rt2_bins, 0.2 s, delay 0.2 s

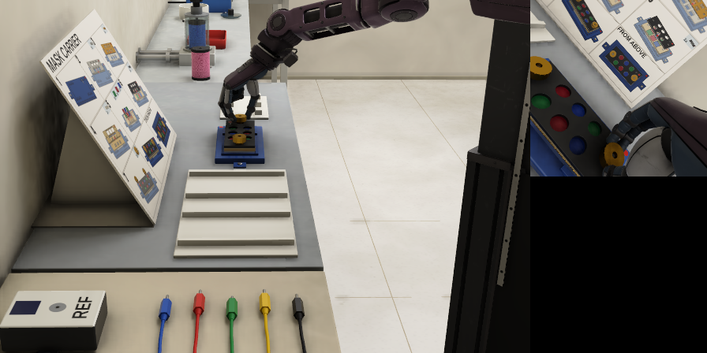R 7 -616 46, 0 0 -100, 82 -57 0, 18, tips 8 24 104, 20 54 105, 6 55 105, -8 34 50, -18 34 45. Base. Camera 1046 426 522, -67 -63 -38, -69 73 1

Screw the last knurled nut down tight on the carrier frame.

0 128 128 128 128 128 127 250 128 128 128 128 128 128 128 128 128 128 128 128 128 128 128 128 128 128
